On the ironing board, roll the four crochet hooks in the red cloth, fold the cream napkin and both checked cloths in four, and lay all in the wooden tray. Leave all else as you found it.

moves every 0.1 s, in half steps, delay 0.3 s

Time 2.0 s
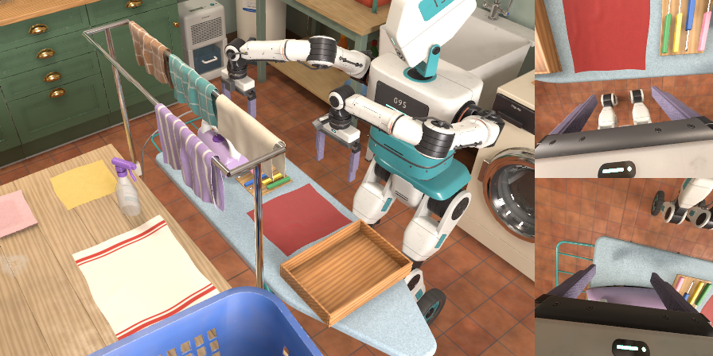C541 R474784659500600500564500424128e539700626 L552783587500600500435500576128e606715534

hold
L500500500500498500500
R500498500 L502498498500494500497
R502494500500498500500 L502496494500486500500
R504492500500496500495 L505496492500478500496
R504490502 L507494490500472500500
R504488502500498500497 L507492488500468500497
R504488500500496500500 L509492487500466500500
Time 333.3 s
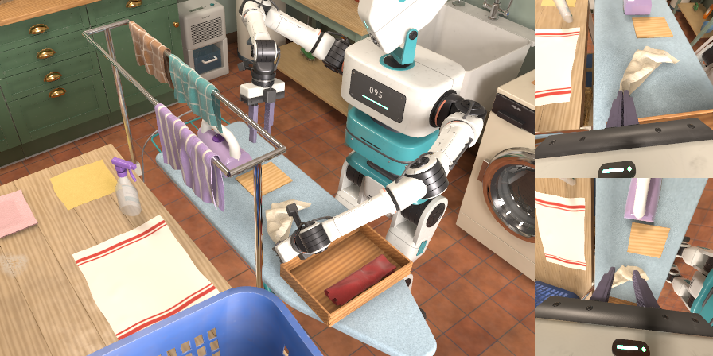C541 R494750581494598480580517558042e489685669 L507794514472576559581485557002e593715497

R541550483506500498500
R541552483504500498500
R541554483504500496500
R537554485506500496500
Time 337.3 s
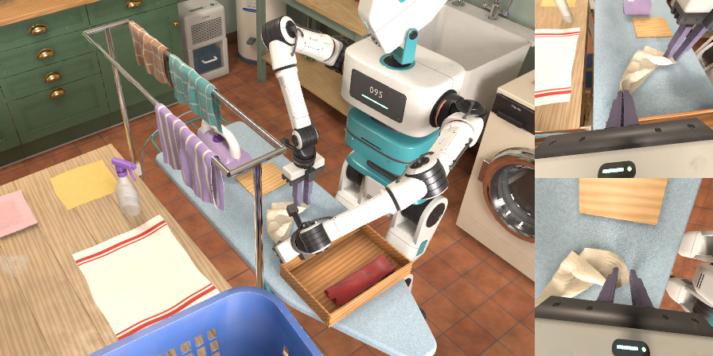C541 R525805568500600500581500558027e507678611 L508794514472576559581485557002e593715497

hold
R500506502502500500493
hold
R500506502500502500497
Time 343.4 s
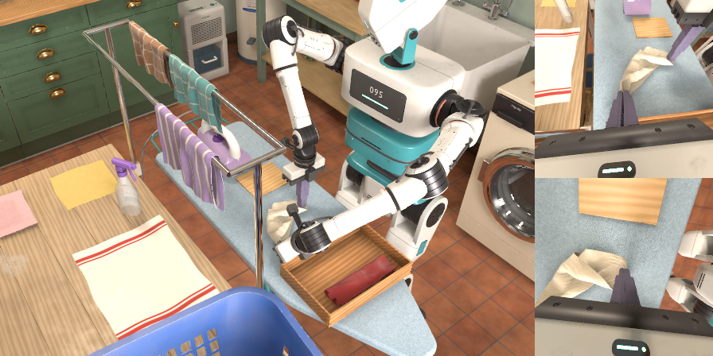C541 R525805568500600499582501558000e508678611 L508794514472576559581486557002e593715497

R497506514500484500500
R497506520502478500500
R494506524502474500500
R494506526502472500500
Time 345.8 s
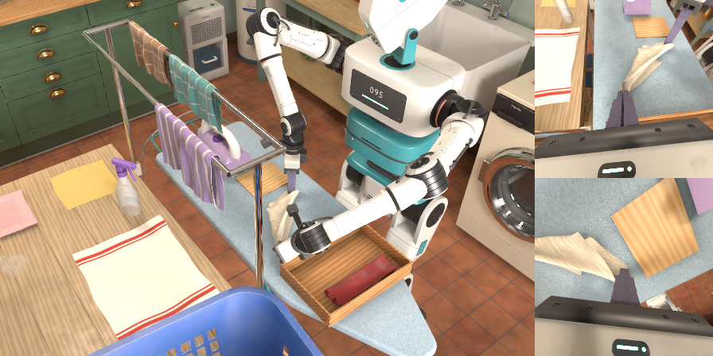C541 R518805584500600499508501600000e496679627 L508794514472576559581485557002e593715497

R497490512502502498508e488506523 L498492500
R497472510500504496500e477508548 L500484502500500502500
R497456514500504494512e473508564 L501478508
R495448516501506490500e470516578 L501468510
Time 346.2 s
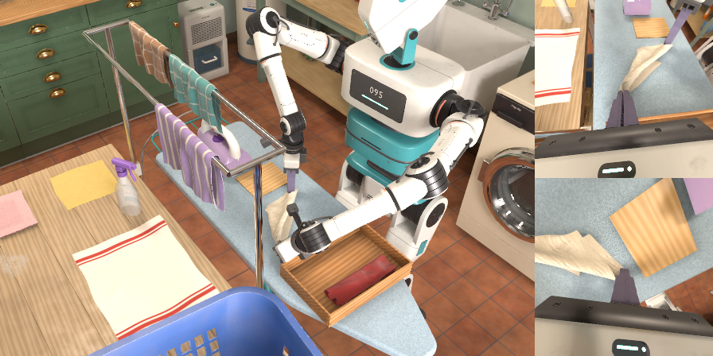C541 R517804585500600500508500600000e496679628 L507793514472576559581486557002e593715497

R491446517499510488505e470528588 L501460512498500500500
R485450517497512484500e473536592 L503452516496500502500e521468491
R483452517497512482505e480540589 L505446520496500502500e527466492
R481456515495514480500e486540581 L506440525496500502500
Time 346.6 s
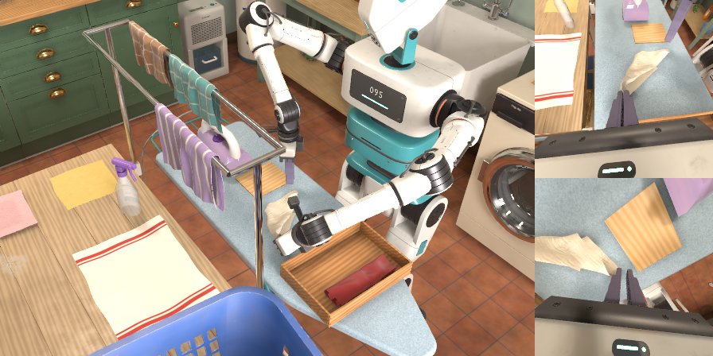C541 R516794588506600500512500599017e490682642 L508787515471576558581486557002e594712497

R479458515495514480505e491540574 L506436526496502502500
R477462512495514480500e496536560 L508436529498502502500
R479464511495514480504e503524548 L510436529498500502500
R481468507495514480500 L512438527496500504500
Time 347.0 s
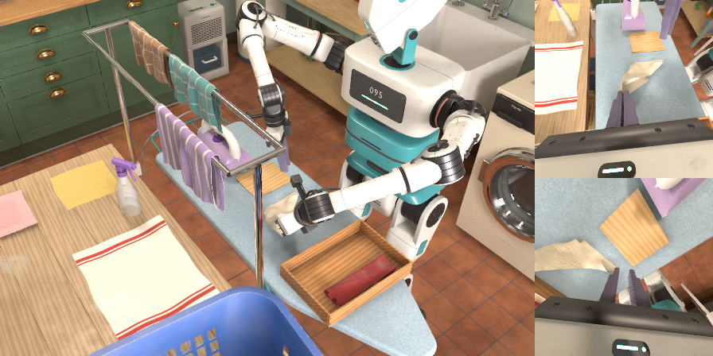C541 R512784591521598495522500597027e486690662 L509775520470578555581490558002e599703495

R482470503493516479500 L514440527
R482474501491516479500 L514442527498500502500
R482476499491514479504 L516442527496500502500
R484478497489516479500 L518442527496500502500
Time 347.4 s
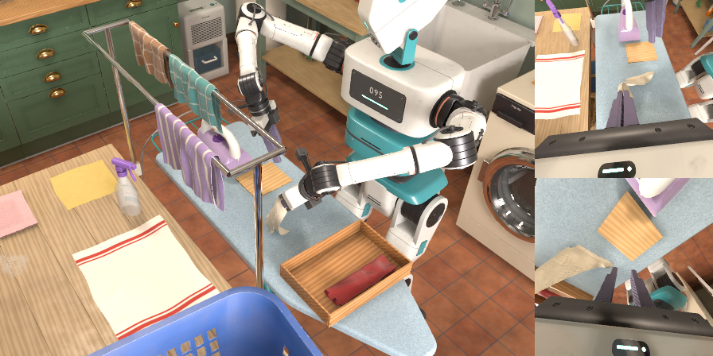C541 R508776593535593488533500594031e486696674 L511761527468579553581494558002e605692496

R484478495489516479503 L518444527496500502500
R484478493489516479500 L520444527496502502500
R485482491489516479500 L520444527496502502500
R485484489489514479500 L520444525498500502500
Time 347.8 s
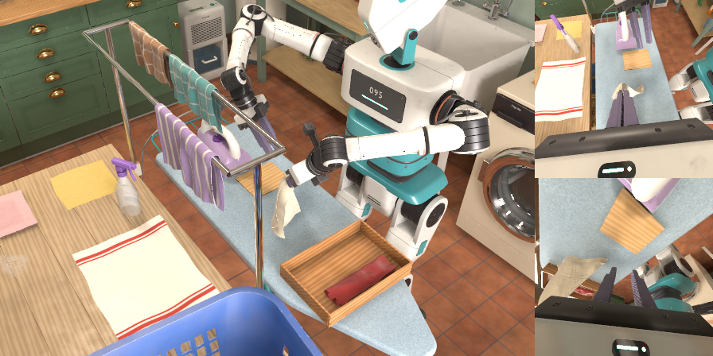C541 R504770593547585476545501589038e487701681 L515748533467580551581496558002e610683498

R487486489489514479500 L522444524498500502500
R491490487487516481500 L523442520
R493492485487516485503 L523442520498500500500
R493492485487516485500 L523442520
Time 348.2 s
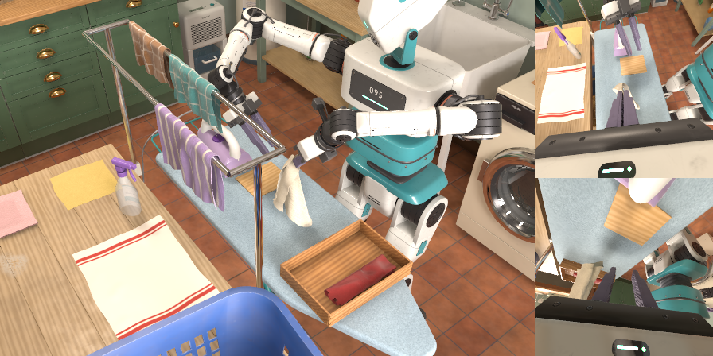C541 R500766591557574464555499584038e487705685 L519735539466581548581500558002e616676501

R493492485487514485500 L523442520498500498500
R493494485489514487500 L521448518
R495496488491512489500 L517456515
R499498492495508492500 L511468509
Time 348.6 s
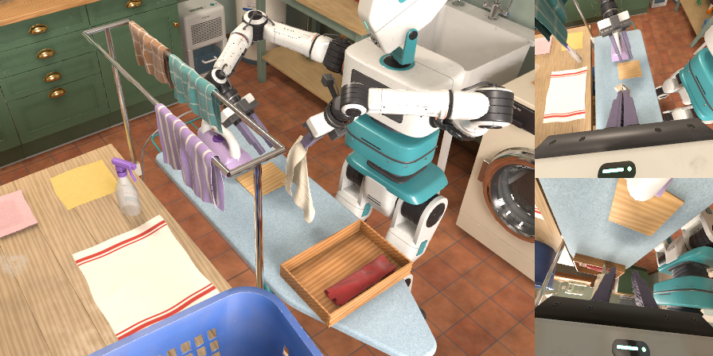C541 R499764588560564451563500577038e488709689 L524723542466581547581501558002e622670504

R500498494496504496500 L508482505
L502492502
hold
hold
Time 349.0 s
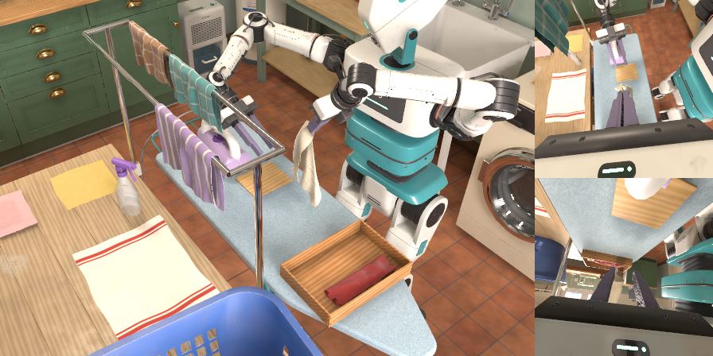C541 R498763586560554442570499572041e489712691 L528713546466582547581500558002e625666507

hold
hold
hold
hold
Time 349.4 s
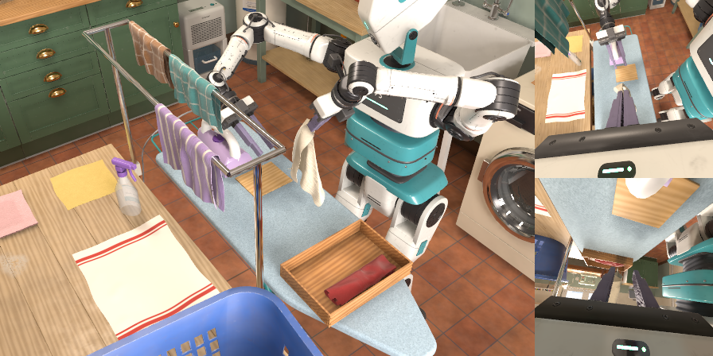C541 R498763585560554441570499571041e489712691 L528713546466582547581500558002e625666507

hold
hold
hold
hold
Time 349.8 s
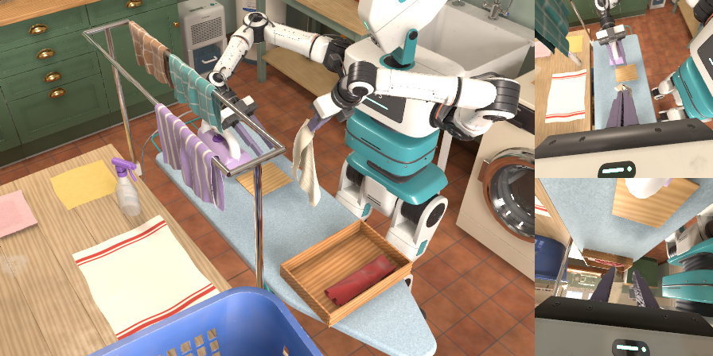C541 R498763585560554441570499571041e489712691 L528713546466582547581500558002e625666507

hold
hold
hold
hold
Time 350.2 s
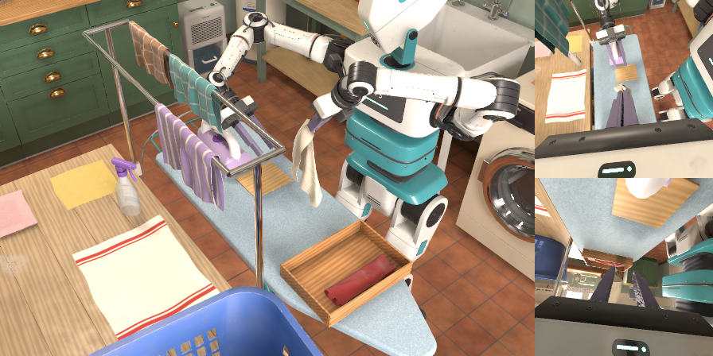C541 R498763585560554441570499571041e489712691 L528713546466582547581500558002e625666507

hold
hold
hold
hold
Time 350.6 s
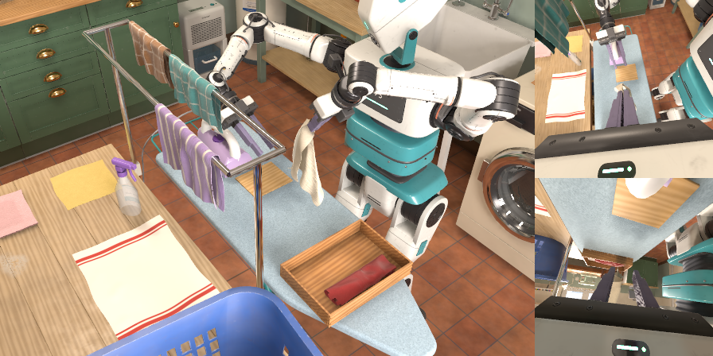C541 R498763585560554441570499571041e489712691 L528713546466582547581500558002e625666507

hold
hold
hold
hold
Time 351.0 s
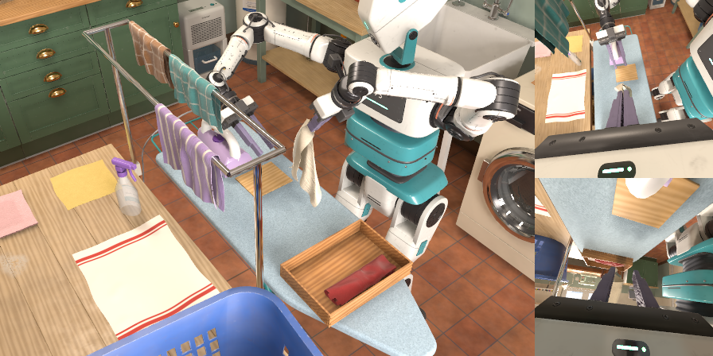C541 R498763585560554441570499571041e489712691 L528713546466582547581500558002e625666507

hold
hold
hold
hold
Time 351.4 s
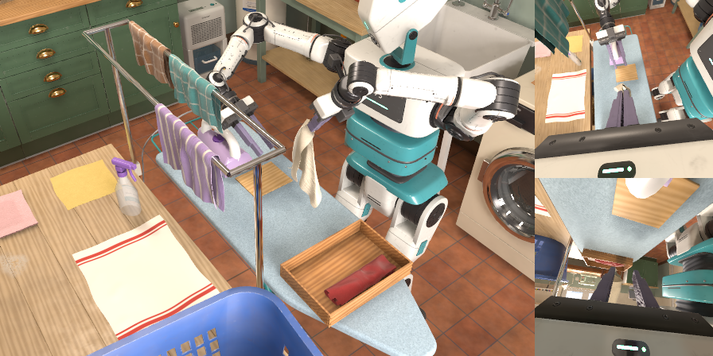C541 R498763585560554441570499571041e489712691 L528713546466582547581500558002e625666507

hold
hold
R500498500500500498500 L502498500498504500500
R504496498498500498500 L502498502498508500500
R508492497496496496500 L502498504500512500500
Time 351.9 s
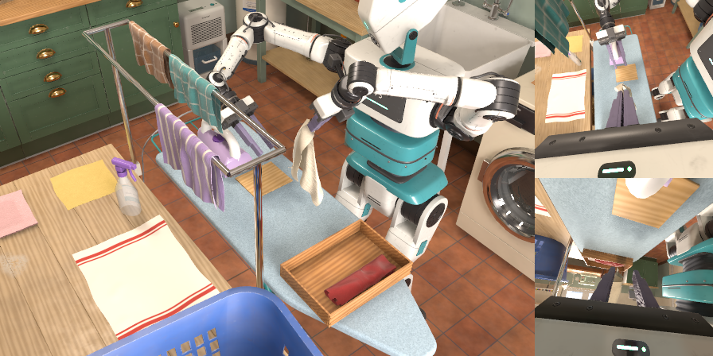C541 R498763585560554441570499571041e489712691 L528713546466582547581500558002e625666507

R510488497496494496497 L506496506500518500500
R512486495496494494500 L508494507500522500500
R516484495494494494500 L507494509498526500500
R516482495493494491500 L507494509498526500500
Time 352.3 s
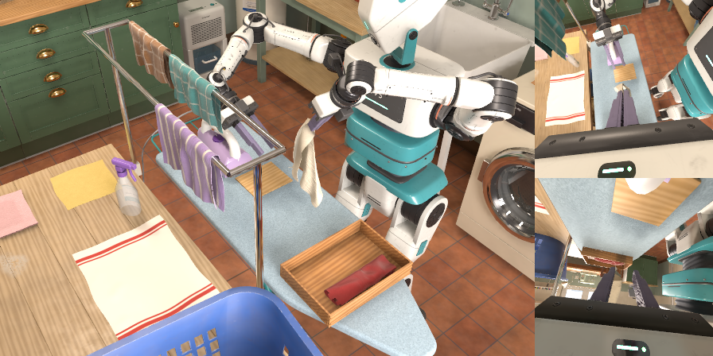C541 R499763585561553441570499572041e489712691 L528712546469582547584500555002e623667507

R516482495495492492500 L507494509500526500500e474500506
R516484495495492492500 L507494509500528500500
R516484495494492494500 L508494507498528500500
R514484495494494494500 L507494509498526500500
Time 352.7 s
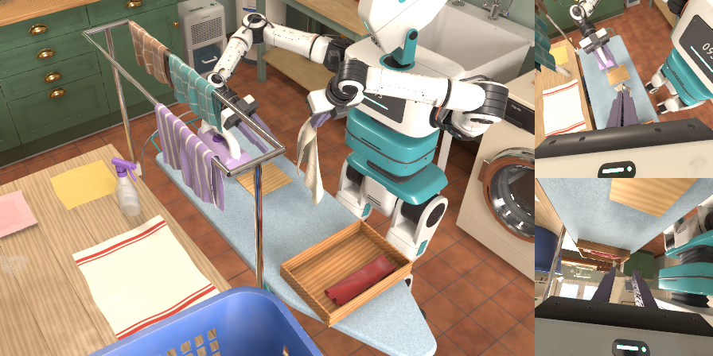C541 R502759584567547442566499575038e488712689 L530711548477583552592501539002e618668507

R516482495495494492500 L508494507498526500500
R516482495495492492500 L508494507498528500500
R514482495495492492500 L508494507500528500500
R514484495494492494500 L508494507500526500500
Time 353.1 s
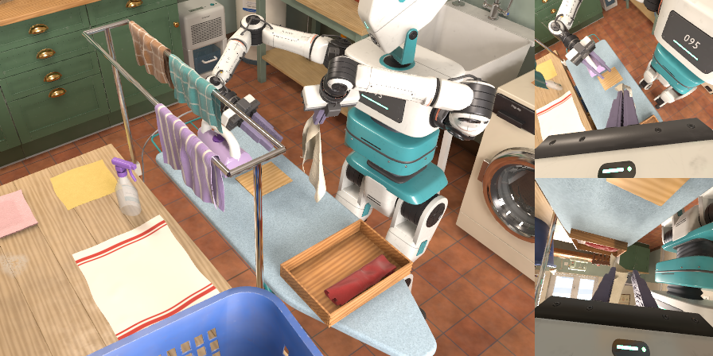C541 R505755583573540445561498579038e487712687 L532709550490583555599501516002e612669508

R516484495494494494500e495492486 L508494507498526500500
R516482495495494492500e497498492 L510494507498528500500
R516482497495492492500e495502488 L510496507498528498500
R516484497495492492500 L508494505498526500500
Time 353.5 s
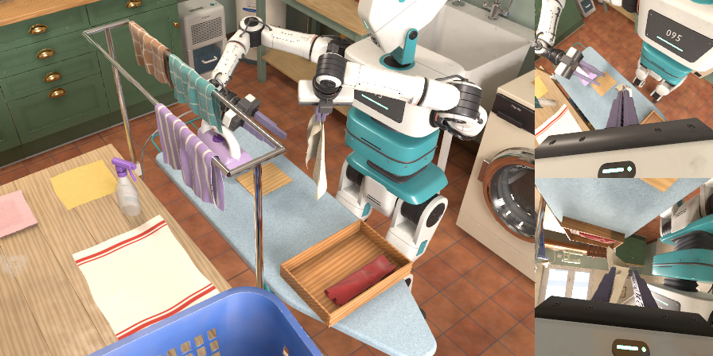C541 R509751582578534448556498583038e486713684 L533708551502584555600501495002e605670510

R514484495492494493497 L506494504498526500500
R514484495494494494500 L508494505500528500500
R514482497495492492500 L508494507500528500500
R514484497494492494500 L506494504498524500500
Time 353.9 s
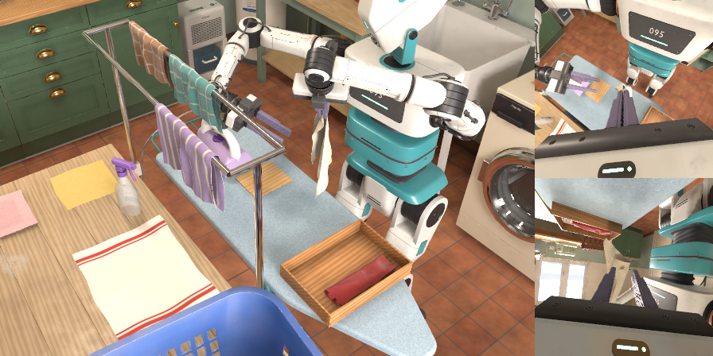C541 R513747581583526451551498586038e485712681 L535707553513584552597501475002e598671514

R512488497496494494500 L506496502498520498500e487480535
R508492499496496496500 L506498502500514498500e497466542
R504494498 L504498502498508500500e503470536
Le503484520
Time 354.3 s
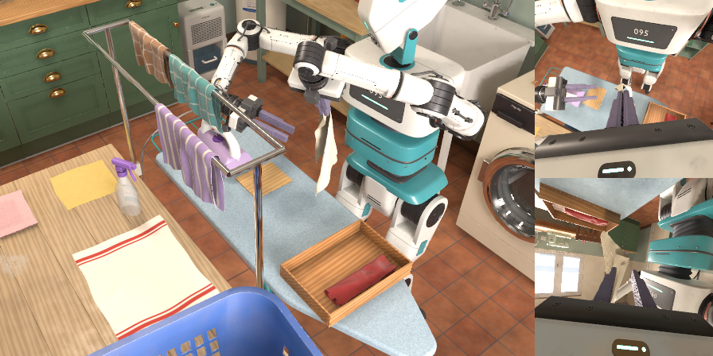C541 R516744580587520455546500589035e484713679 L537705554523585547590500456002e592672518

hold
hold
hold
hold
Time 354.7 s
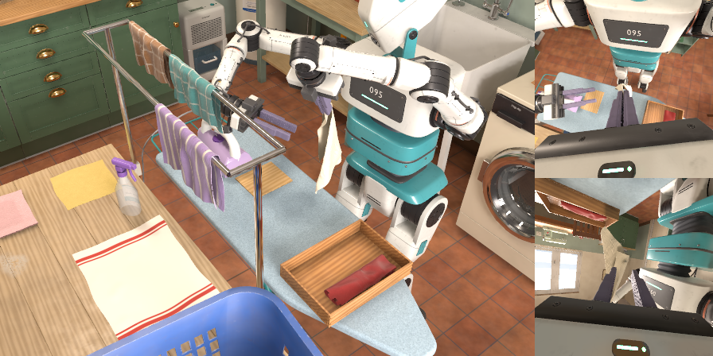C541 R517742580588517456545500589035e483713678 L538705554527585545586499449002e592666525

hold
hold
hold
hold
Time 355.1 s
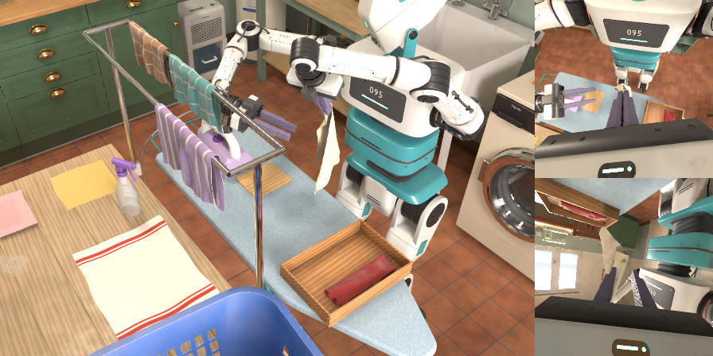C541 R517742579588517456545500589035e483713678 L537705554527585545586499449002e592666525

hold
hold
hold
hold
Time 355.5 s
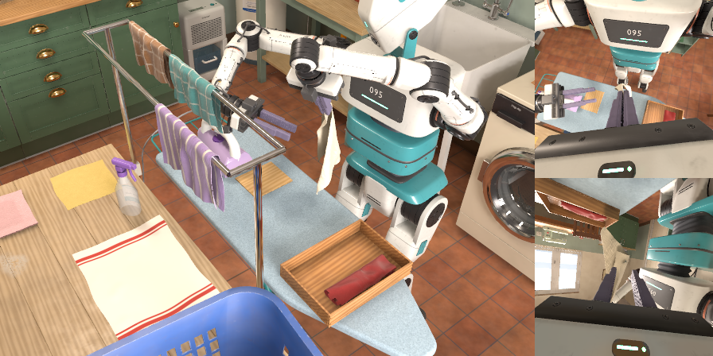C541 R517742579588517456545500589035e483713678 L537705554527585545586499449002e592666525

hold
hold
hold
hold
